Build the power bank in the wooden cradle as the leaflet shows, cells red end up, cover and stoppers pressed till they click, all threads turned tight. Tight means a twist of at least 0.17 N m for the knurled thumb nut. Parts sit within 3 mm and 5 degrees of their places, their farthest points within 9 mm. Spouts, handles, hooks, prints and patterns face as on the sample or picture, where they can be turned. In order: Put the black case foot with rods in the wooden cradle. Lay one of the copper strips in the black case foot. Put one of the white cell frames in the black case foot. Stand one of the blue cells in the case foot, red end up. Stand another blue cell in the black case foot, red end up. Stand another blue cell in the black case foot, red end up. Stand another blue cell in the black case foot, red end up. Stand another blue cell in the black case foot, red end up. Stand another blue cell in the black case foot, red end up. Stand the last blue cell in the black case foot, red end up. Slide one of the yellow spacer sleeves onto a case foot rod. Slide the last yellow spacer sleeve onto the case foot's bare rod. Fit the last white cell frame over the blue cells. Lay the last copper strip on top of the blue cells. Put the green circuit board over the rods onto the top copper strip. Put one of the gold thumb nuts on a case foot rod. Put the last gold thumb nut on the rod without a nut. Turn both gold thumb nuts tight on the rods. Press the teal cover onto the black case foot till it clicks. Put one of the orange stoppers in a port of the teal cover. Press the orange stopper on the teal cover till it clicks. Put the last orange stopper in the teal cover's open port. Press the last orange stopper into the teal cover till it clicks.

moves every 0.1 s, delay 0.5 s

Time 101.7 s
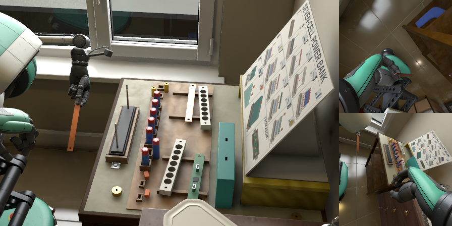C538 R420673439500600498570501572018t515530624i524563625m507563625r490540566l478539560e378698396 L420761602486532406495405469000t516459624i524446625m507447625r490457555l478458551e340721639

Re494498499 L499497500
R500501500 L500495500
Re488495498 L500494500e501501499
Re485494498 L500493500e500501499
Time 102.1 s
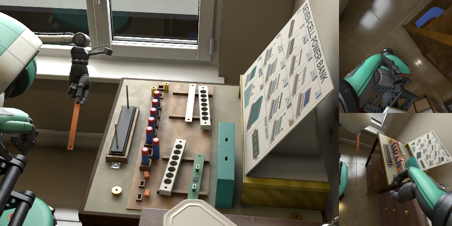C538 R420673440500600498570501572018t515530624i524563625m507563625r490540566l478539560e378698396 L420761602486531406496405469000t516459624i524446625m507447625r490457555l478458551e340721639

Re480490498 L500490500e498497500
Re478489498 L499490500e500492501
Re476487498 L500488500e500491502
Re472483499 L500486500500500499500e500489502
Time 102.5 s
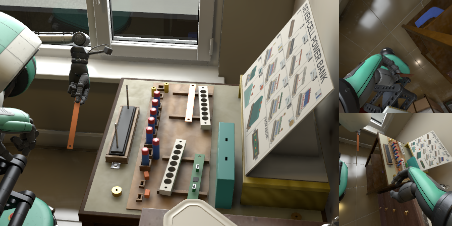C538 R420673440500600498570501572018t515530624i524563625m507563625r490540566l478539560e376697395 L420760602486531406495405470000t516459624i524446625m507447625r490457555l478458551e340721639

Re470482500 L500486500e499488502
Re468478501 L500484500e500486502
R500500500e466474501 L499483500e500484502
Re466471502 L499482500e500483502
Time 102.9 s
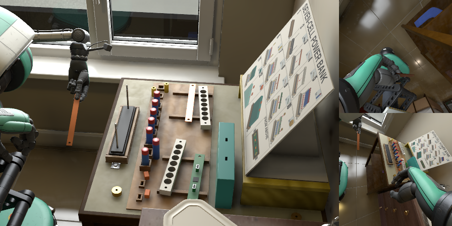C538 R420673440500600498569501572018t515530624i524563625m507563625r490540566l478539560e369694394 L420756602486531406495405470000t516459624i524446625m507447625r490457555l478458551e340720639

Re468470503 L500481500e501482503
Re471470504 L500480500e501481503
Re475471504 L500479500e501481503
Re479473503 L500478500e500482502
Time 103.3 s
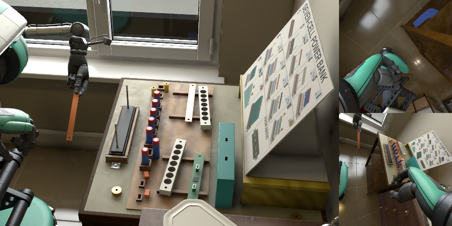C538 R420673440500600498569501572018t515530624i524563625m507563625r490540566l478539560e357686394 L420750602486531406495405470000t516459624i524446625m507447625r490457555l478458551e339715640

Re481473503 L500478500e500481502
Re482473503 L500477500e501480502
R500501500e485473502 L500477500e501480502
Re486473502 L500477500e500478502
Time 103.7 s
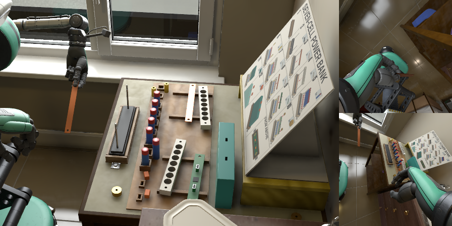C538 R420673440499600498569502572018t515530624i524563625m507563625r490540566l478539560e344674395 L420742602486531406495405470000t516459624i524446625m507447625r490457555l478458551e340707641

Re487472502 L500477500e500477502
R500500500e489473502 L499477500e500477502
Re491475501 L500478500e500478502
Re492476501 L500479500e501479502
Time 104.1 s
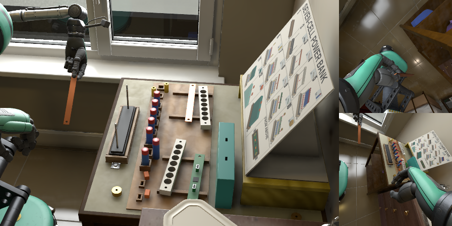C538 R420673440499600499569501572018t515530624i524563625m507563625r490540566l478539560e336663396 L420732602486531406495405469000t516459624i524446625m507447625r490457555l478458551e340699642

Re493478501 L500480500t502474488m499509496e500480501
Re494479500 L500480500e500480501
Re495478500 L500479500e501479501
Re495478500 L500478500e501479501
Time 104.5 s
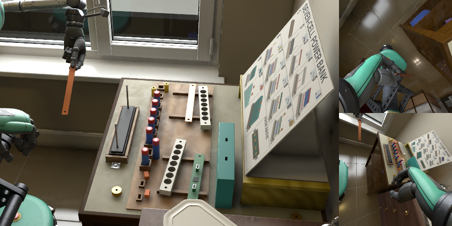C538 R420673440500600499569501572018t515530624i524563625m507563625r490540566l478539560e331651397 L420722602486531406495405469000t516459624i524446625m507447625r490457555l478458551e340690643

Re496479500 L500478500e501479501
Re497480500 L500479500e500480501
R500499500e498481500 L500480500e500481500
Re498481500 L500480500e500480500
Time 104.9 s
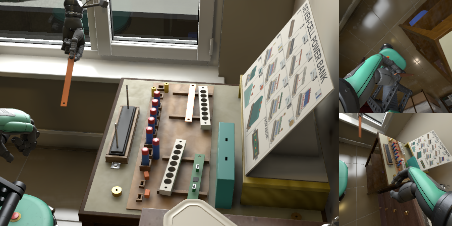C538 R420673440500600499569501572018t515530624i524563625m507563625r490540566l478539560e328642397 L420714602486531406495405469000t515459624i524446625m507447625r490457555l478458551e340681643

Re498480500 L500480500e500479500
Re499480500 L499482500e500479500
Re500480500 L499483500e500480500
Re500483500 L500484500e501483500
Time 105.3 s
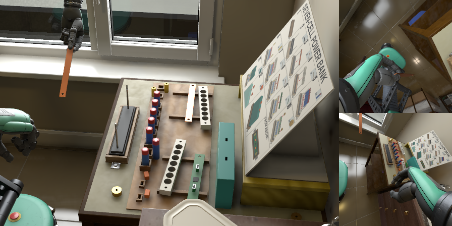C538 R420674440500600499569501572018t515530624i524563625m507563625r490540566l478539560e326633397 L420705602486531406495405469000t515459624i524446625m507447625r490457555l478458551e340672644

Re500487500 L500485500e501486499
R500499500e500489500 L500485500e501488499
Re500489500 L500486499e501489499
Re500491500 L500489499500500501500e502491499
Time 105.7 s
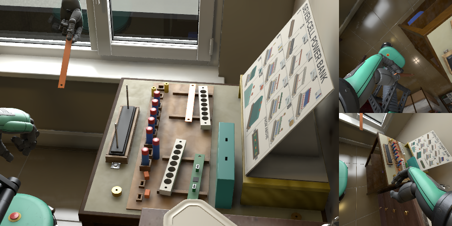C538 R420673440500600499569501572018t515530624i524563625m507563625r490540566l478539560e326625397 L420697602486531406495405469000t515459624i524446625m507447625r490457555l478458551e340663644

Re500492500 L500490500e501492499
L500491501e501494499
R500499500 L500493500e500495499
L500494500
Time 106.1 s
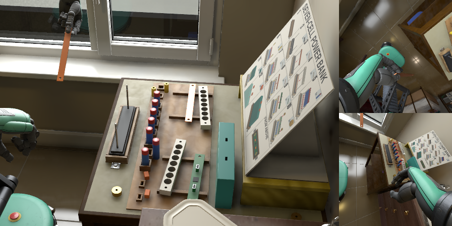C538 R420673440500600499569501572018t515530624i524563625m507563625r490540566l478539560e326619397 L420690602486531406495405469000t515459624i524446625m507447625r490457555l478458551e340657644

R500498500 L500495500
hold
hold
hold
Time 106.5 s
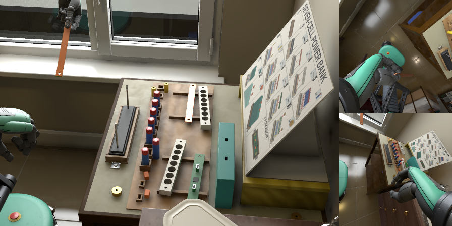C538 R420673439500600499569501572018t515530624i524563625m507563625r490540566l478539560e326615397 L420686602486531406496405469000t515459624i524446625m507447625r490457555l478458551e340653643

hold
B505500500
B513500500
B522500500
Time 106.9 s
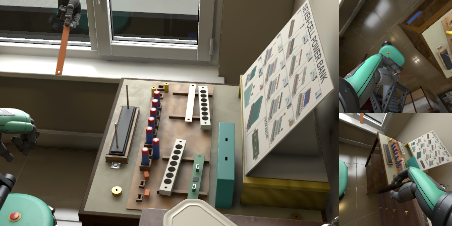C538 R420673439500600499569501572018t515530624i524563625m507563625r490540566l478539560e326615397 L420685602486531406496405469000t515459624i524446625m507447625r490457555l478458551e340653643

B529500501
B536500501
B541500501
B542500500
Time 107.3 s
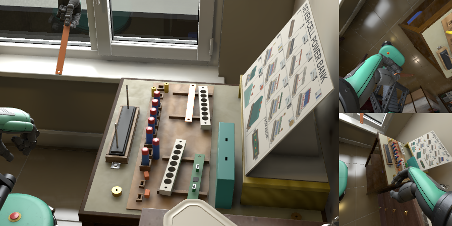C538 R420673439500600499569501572018t515530624i524563625m507563625r490540566l478539560e327615397 L420684602486531406495405469000t515459624i524446625m507447625r490457555l478458551e341653643

B542500501
B539500501
B535500501
B529500500
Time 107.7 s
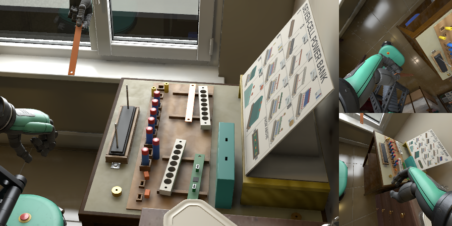C538 R432673438500600499569501572018t515530624i524563625m507563625r490540566l478539560e338615396 L432685601486531406495405469000t515459624i524446625m507447625r490457555l478458551e352653642

B522500500
B513500500
hold
hold
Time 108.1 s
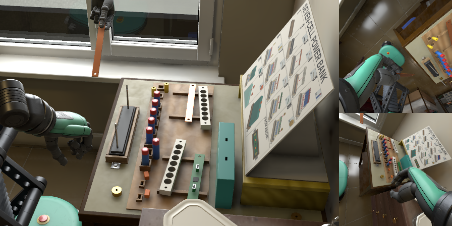C538 R450673436500600499569501572018t515530624i524563625m507563625r490540566l478539560e356615394 L450685599486531406496405469000t515459624i524446625m507447625r490457555l478458551e369653640

hold
L499499500499500500500
hold
hold
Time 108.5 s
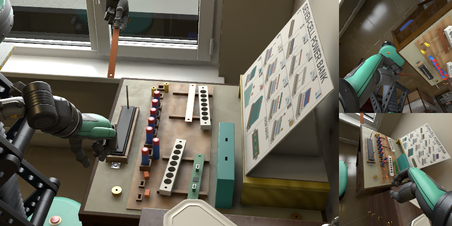C538 R461673435499600499569501572018t515530624i524563625m507563625r490540566l478539560e366615392 L460685598486531406496405469000t515459624i524446625m507447625r490457555l478458551e379653639

hold
Lt502473488i498510496
hold
hold
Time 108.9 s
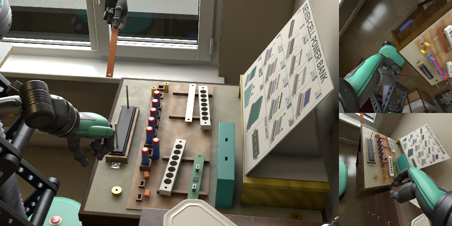C538 R459673435500600499569501572018t515530624i524563625m507563625r490540566l478539560e366615392 L458684598486531406495405469000t515459624i524446625m507447625r490457555l478458551e379653639

L510499499
L521498498500501500500
L533496498500502500500
L540496498
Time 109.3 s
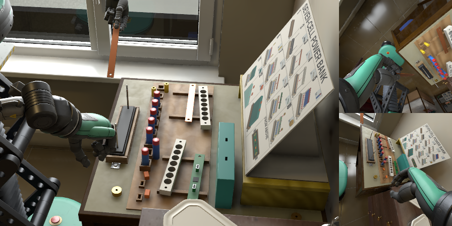C538 R460673435500600499569501572018t515530624i524563625m507563625r490540566l478539560e366615392 L459684598486531406496405470000t515459624i524446625m507447625r490457555l478458551e379653639

L545496498500501499500
L546497496500502499500
L546499492500501499500
L545502487
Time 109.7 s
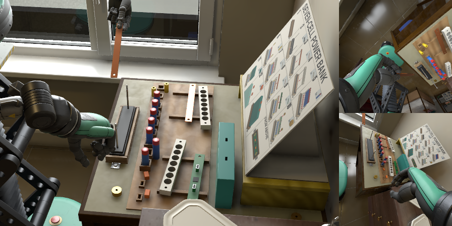C538 R460673435500600499569501572018t515530624i524563625m507563625r490540566l478539560e366615392 L463684597485531406496405470000t516459625i525446625m507447625r490457555l478458551e383651640

L544504483
L541507479
L535512476
L526516474
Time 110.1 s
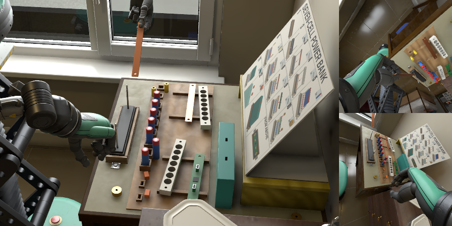C538 R460673435500600498569501572018t515530624i524563625m507563625r490540566l478539560e366615392 L481683597483531406495405470000t516459625i525446625m507447625r490457555l478458551e402647639

L515519474500500500500
L507521475
L502521477
L499520479
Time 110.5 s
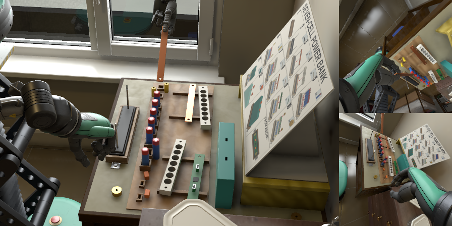C538 R460673435500600498569501572018t515530624i524563625m507563625r490540566l478539560e366615392 L499685591483531406494405470000t516459625i525446625m507446625r490457555l478458551e420651628

L498517482
L499513486
L499507492
hold
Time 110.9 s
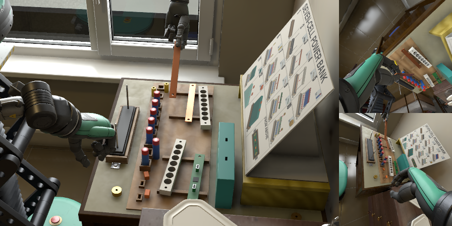C538 R460673435500600499569501572018t515530624i524563625m507563625r490540566l478539560e366615392 L507693581482531406494405470000t516459625i525446625m507446625r490457555l478458551e428654619

hold
hold
hold
R504503511500502500500t500496500i500504500m500504500 L500503501t503473487
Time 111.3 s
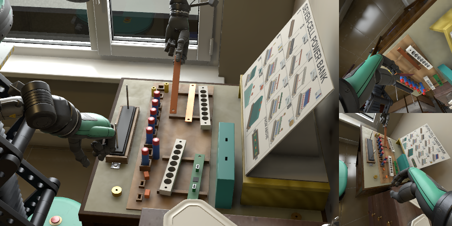C538 R460673435500600499569501572018t515530624i524563625m507563625r490540566l478539560e366615392 L507700573482531406494405470000t516459625i525446625m507447625r490457555l478458551e428658616

R508506523501505500500m500505500 L500506501500500501500
R513510536502508500500 L500509501
R517512544502510500500 L500509501
R519513549502511500500 L500511502501500500500
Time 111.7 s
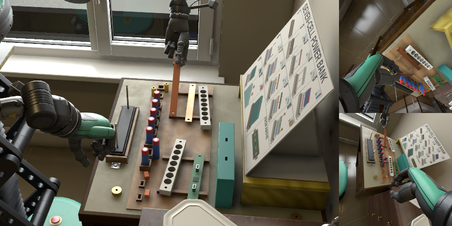C538 R460673435500600499569501572018t515530624i524563625m507563625r490540566l478539560e366615392 L507701572483531406494405470000t516459625i525446625m507446625r490457555l478458551e428658616

R519513551502511499500 L500512504502500500500
R519514552502511499500 L501513506502500500500
R519514552502512500500 L501514506503500499500
R519514551501512500500e547524520 L501516506504500499500
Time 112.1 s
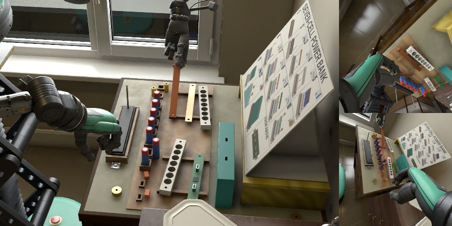C538 R463676444499600500574501568026t514527624i524567625m507567625r490540566l478539560e371617392 L507703573482531407495405470000t516459625i525446625m507446625r490457555l478458551e428658615

R519514551501512499500 L500517505504500500500
R520514551502512499500 L501515504503499500500
R519515551502512500500 L500512503503499499500
R519515551502511500500 L500509502503500499500
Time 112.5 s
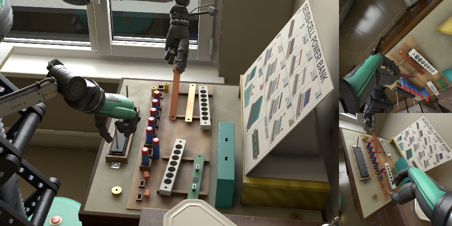C538 R471681465500600503583499555026t515527624i524567625m507568625r490540566l478539560e388627395 L507708574482533407495406468000t516458624i525446625m507446625r490457555l478458551e429659614

R519514551502511499500 L500507502t503475488i497512495m498512494
R519514551501512499500 L500504501501500500500
R518515551501512500500e530517550
R518515551502512500500e527513552
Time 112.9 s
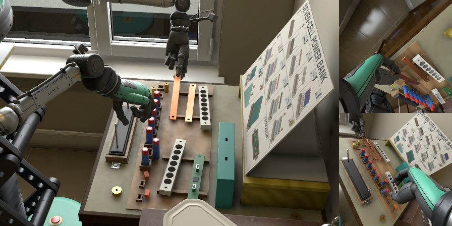C538 R479688487500600505592498540026t515527624i524567625m507568625r490540566l478539560e407638405 L507715577483537409495407463000t516458624i525445625m507446626r490457555l478458551e429660613

R519515551502511500500e522511554
R519515551501511500500e518510558
R519515550501512499500e514507560 L500499500
R519515550501512499500e510504562
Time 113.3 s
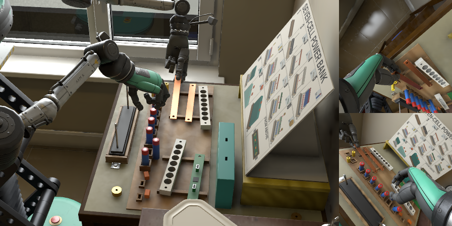C538 R487694509502600507597497525026t515527624i524567625m507568625r490540566l478539560e422649424 L507719577483540410494408460000t515457624i525445625m506445626r490457555l478458551e429660612

R518516549502511500500e508495562
R514519541501509500500e506488553
R511521529501507499500e504486541 Lt504482493i496509497m500508496
R507523514e500494526 Lt504483493
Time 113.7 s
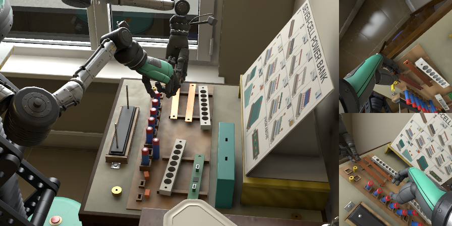C538 R495700531502600509600497508026t515527624i524567625m507568625r490540566l478539560e431653447 L507719577483540410494408460000t515457624i526445625m505445626r490457555l478458551e429660612

R503521503e498501513
R500513499500501500500e497504504 Li497510496m500509496
R500505499e499502501
hold
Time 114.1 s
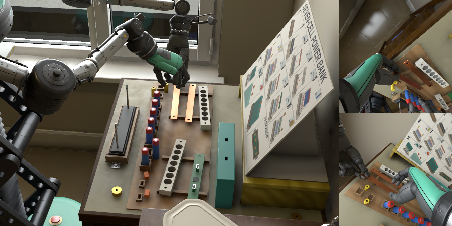C538 R502707551504599511600496493026t515527624i524567625m507568625r490540566l478539560e435652472 L507718578483540410494408460000t515457624i526445625m505445626r490457555l478458551e429660612

Lt503481492i498511495m499510495
hold
R502502499500499500500 Lt504480491
R505505499500498500500
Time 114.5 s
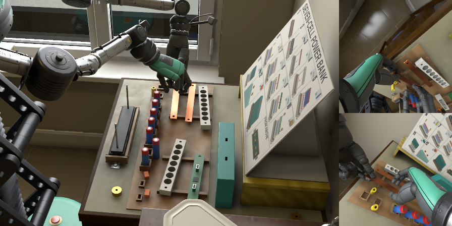C538 R504715555505599511599496489026t515526624i524567625m507568625r490540566l478539560e434651479 L507719577483540410494408460000t515458624i524445626m506445626r490457555l478458551e429660612

R504508500 Lt504479491i497512495m500511494
R502509500500499500500
R500509499
R500507499 Lt504478490m499512494
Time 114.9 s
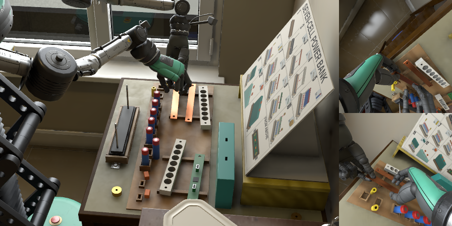C538 R504715555506599511599496489026t515526624i524567625m507568625r490540566l478539560e434651480 L507719577483540410494408460000t515457624i524445625m506445626r490457555l478458551e429660612

R500504500 Li497513495
R500502500 Lt504477490
R500502500 Lt504477489
Li497513494m499513493
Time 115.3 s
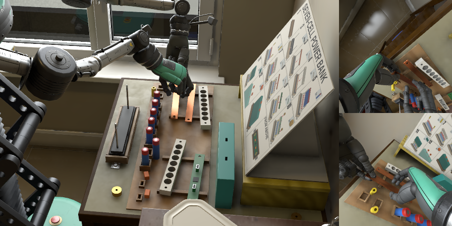C538 R505718555505599511600496491026t515527624i524567625m507568625r490540566l478539560e434651481 L507719577483540410494408460000t515457624i524445625m506445626r490457555l478458551e429660612

Lt504476489
hold
hold
Rt500504500i500496500m500495500
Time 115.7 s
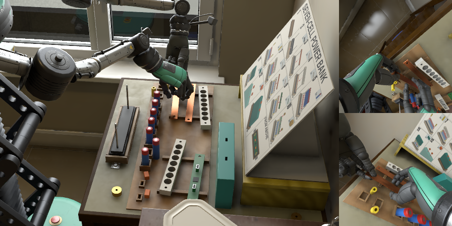C538 R505720555505599511600496491026t515527624i524567625m507568625r490540566l478539560e433652482 L507719577483540410494408460000t515457624i524445626m506445626r490457555l478458551e429660612

hold
Rm500495500
Rt500503500i500496500m500495500
Rt500503500i500496500m500495500
Rt500498500m499500500
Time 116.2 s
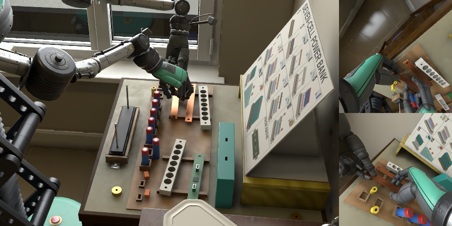C538 R505720555505599511600496491026t515527624i524567625m507568625r490540566l478539560e433652482 L507719577483540410494408460000t515457624i524445625m505445626r490457555l478458551e429660612

Rt501503499i499500500m500499499l501500499
Rt501508498i499499499m500497498r500501498l501501498
Rt501512497i499498499m500495498r500500497l501500497
Rt501510498i499497499r500500497l501500497
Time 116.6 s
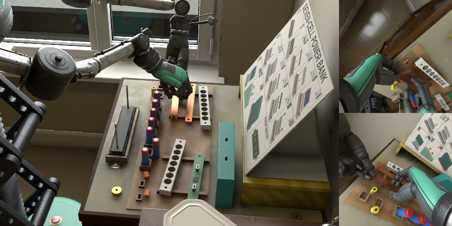C538 R505720555505599511600496491019t515530624i524563625m507563625r490540566l478539560e433652482 L507719577483540410494408460000t515457624i524445625m505445626r490457555l478458551e429660612

Ri499496499m499495498r500500497l501500497
Rr500500497
Ri500496499r500500497l500500498
Rr500500497l500500498
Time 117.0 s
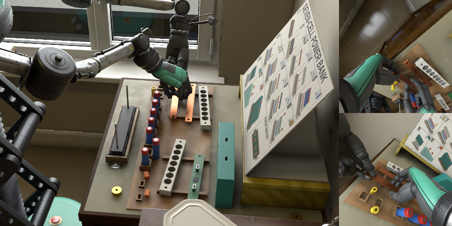C538 R505720555505599511600496491018t515530624i524562625m507562625r490540566l479539559e433652482 L507719577483540410494408460000t515457624i524445625m505445626r490457555l478458551e429660612

Lt504477490i497514494
Rt500509498r500501497l500501498 Lt502488496i498507498m501507497
Lt500499500i499500500m500501500
Lt500501500i500499500m500499500
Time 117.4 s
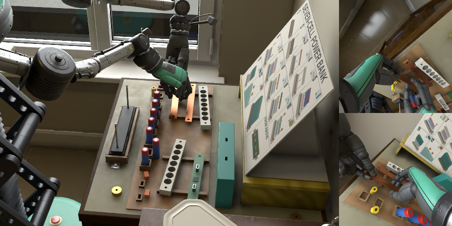C538 R505720555505599511600496491016t515531624i523562625m506562625r490540562l480539556e433652482 L507719577483540410494408460000t515457624i524445625m505445626r490457555l478458551e429660612

Rr499501499l500501499 Lt500501500i500498500m499498500
Lt500502499i500498499m499498499
Lt500502499i500498499m499498499
Rr500501499l500501499 Lt500507499i500495499m500495499r500502504l501502502
Lt501507500i500495500m502496499r500501503l501502503
Li500497501m502498500r500502507l501502506
